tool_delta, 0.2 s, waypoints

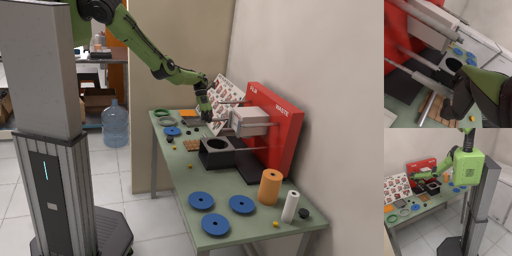R 129 630 1368, 9 99 11, 26 8 -96, 16, tips 17 25 107, 17 69 108, 6 43 74, -10 40 66. Base. Camera 775, 3 44 90, 100 -8 0

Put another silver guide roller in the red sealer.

R465502496494496499501t500500500i500500500m500500500r500500500 B500500500
